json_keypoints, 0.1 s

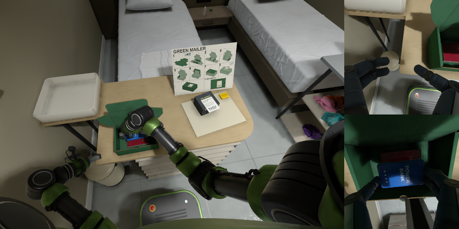R 476 122 91, 12 0 -99, 2 -100 0, 89, tips 0 -53 145, 12 53 147, -12 53 146. L 398 347 125, 64 7 -76, 4 -100 -6, 46, tips 0 33 130, 12 -31 130, -12 -31 131. Base. Head -10 58. Camera 100 -11 864, 52 -9 -85, -17 -98 0
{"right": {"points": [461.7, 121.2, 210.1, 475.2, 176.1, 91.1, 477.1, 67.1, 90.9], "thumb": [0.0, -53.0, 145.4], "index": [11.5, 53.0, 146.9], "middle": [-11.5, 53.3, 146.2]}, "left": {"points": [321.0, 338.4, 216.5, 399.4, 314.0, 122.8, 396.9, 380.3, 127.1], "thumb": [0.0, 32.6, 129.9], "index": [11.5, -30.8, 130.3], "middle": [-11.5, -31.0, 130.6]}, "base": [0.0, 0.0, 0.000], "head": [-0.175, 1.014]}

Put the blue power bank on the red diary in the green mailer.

{"right": {"points": [461.2, 121.0, 172.4, 475.1, 168.6, 53.4, 476.7, 74.5, 53.2], "thumb": [0.0, -29.0, 144.5], "index": [11.5, 34.1, 146.9], "middle": [-11.5, 31.5, 146.2]}, "left": {"points": [321.0, 338.1, 216.6, 399.3, 313.7, 122.9, 396.8, 380.2, 127.2], "thumb": [0.0, 32.9, 130.2], "index": [11.5, -31.0, 130.4], "middle": [-11.5, -31.1, 130.8]}, "head": [-0.173, 1.014]}
